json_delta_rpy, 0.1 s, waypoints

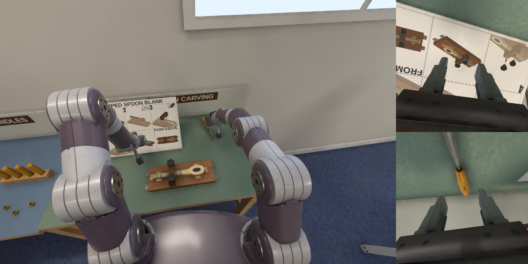R 671 -73 89, 58 20 -79, -34 94 -1, 56. L 497 304 121, 59 15 -79, -25 97 0, 50. Base. Head 0 50. Camera 20 1 773, 64 0 -77, 0 -100 0

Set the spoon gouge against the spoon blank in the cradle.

{"right": {"position": {"x": 7.1, "y": 3.4, "z": -15.4}}, "left": {"position": {"x": 0.3, "y": 0.4, "z": -0.3}}, "base": {"forward": -0.1, "left": 0.2, "turn_left": 0.0}, "head": {"pan": -0.1, "tilt": -0.1}}
